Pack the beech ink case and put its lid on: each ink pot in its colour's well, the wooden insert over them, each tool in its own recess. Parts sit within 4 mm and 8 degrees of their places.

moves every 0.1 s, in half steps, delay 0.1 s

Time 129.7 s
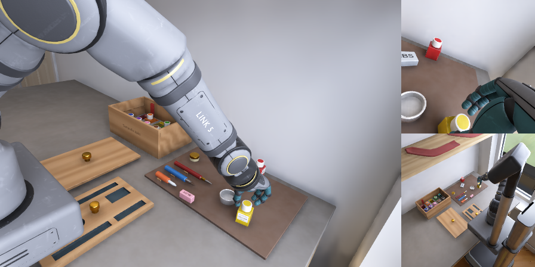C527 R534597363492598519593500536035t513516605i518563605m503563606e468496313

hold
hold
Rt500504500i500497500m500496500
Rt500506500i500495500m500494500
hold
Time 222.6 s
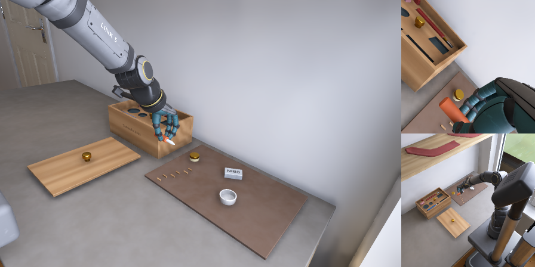C527 R480578405498600496564505577012t513528604i518552605m503552605e431484331

R449494641477498522500
R449508641477498522500
R453514629478496520500
R459518612480496516500
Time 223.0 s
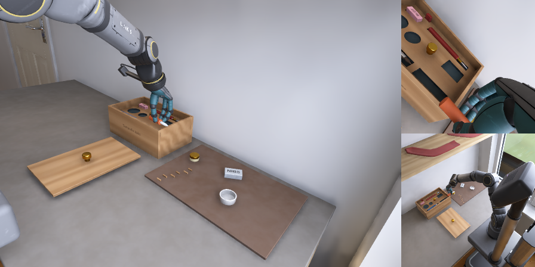C527 R472576426486598483562522576012t513528604i518552605m503552605e436494343

R465520591487498511500
R472522569
R481516544
hold
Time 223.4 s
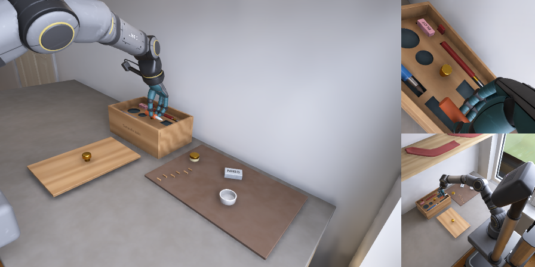C527 R467580440480595476559531574012t513528604i518552605m503552605e436506358

R497502510
hold
hold
hold
R502516498500496500500
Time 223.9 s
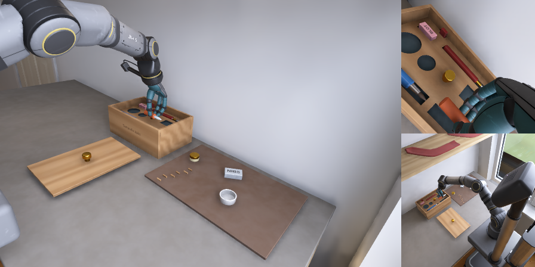C527 R466580443480595476559531574012t513528604i518552605m503552605e435509361

R502534498500492500500
R502546498
R502548498i499493497
R500536498
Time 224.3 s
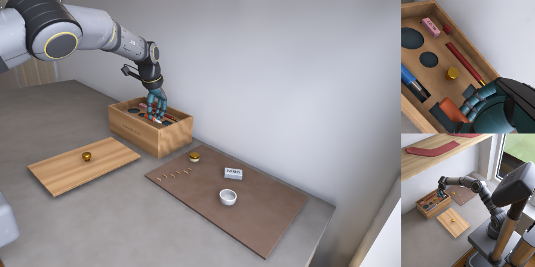C527 R466584443481595475557531576012t513528604i518552605m503552605e436511361

R500524498
hold
hold
hold
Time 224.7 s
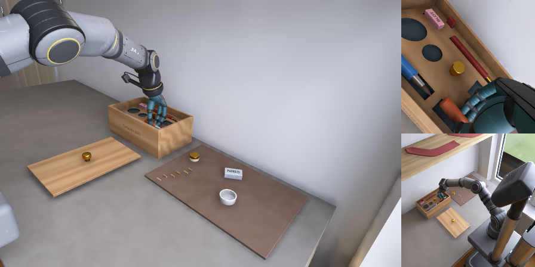C527 R466589442481595475557531576012t513528604i517552605m503552605e437512362

hold
Rt500507498i500495499m500497499
Rt500502500i500498500m500499500
Rt500499500i500501500m500501500
Rt500499500i500501500m500501500
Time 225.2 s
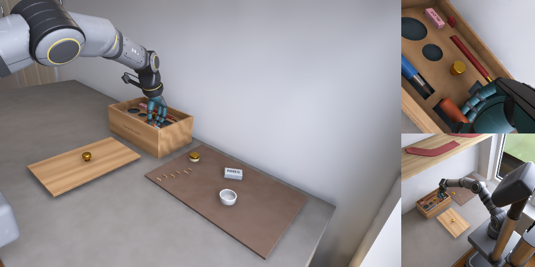C527 R466590442481595475557531576012t513527604i517552605m503552605e437512362

Rt500499500i500502500m500502500
Rt500498500i500503500m500503500
Rt500497500m500503500
Rt500496500m500503500
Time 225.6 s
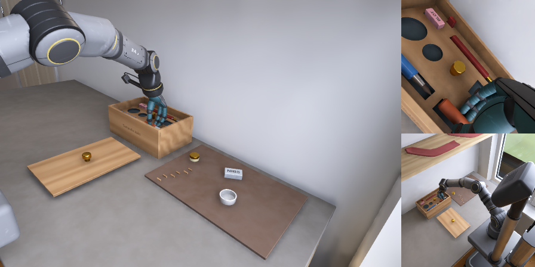C527 R466590442481595475557531576016t513526605i517555605m503554605e437512362

hold
hold
hold
hold
R500476500t500495500i501505501m500505500
